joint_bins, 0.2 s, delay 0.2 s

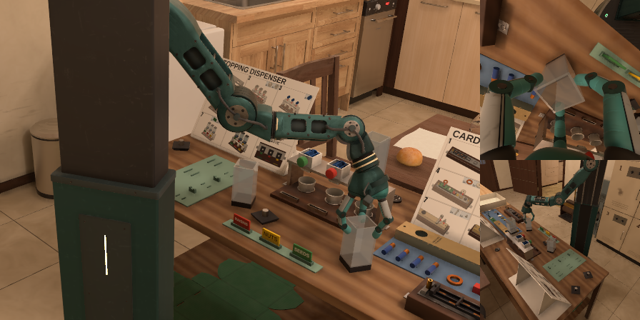R joints 78 31 60 -28 -60 -133, 142 -519 113, 0 0 -100, 47 89 0, 61, tips 0 -40 152, 31 18 151, -35 20 152. Torso joints 779. Base. Camera -1170 -494 883, 88 19 -43, 24 -97 6

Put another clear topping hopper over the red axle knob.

127 127 141 131 117 121 79 128 128 128 128 128 128 128 128 128 128 128 128 128
